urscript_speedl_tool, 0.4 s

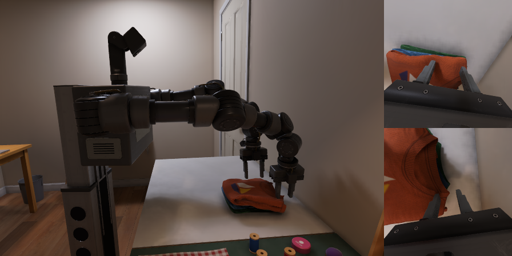R 346 408 758, 3 99 15, 100 -4 7, 39. L 270 387 898, 3 99 -11, 100 -2 7, 60. Base. Camera 468, 0 18 98, 100 2 0

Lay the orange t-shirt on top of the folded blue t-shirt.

speedl(in_tool([0.000, 0.000, 0.000, 0.00, 0.00, 0.00]), a=5) # right
rq_move(165) # right
speedl(in_tool([-0.017, 0.057, -0.053, -0.01, -0.04, 0.00]), a=5) # left
rq_move(142) # left
set_base([0.000, 0.000, 0.000])
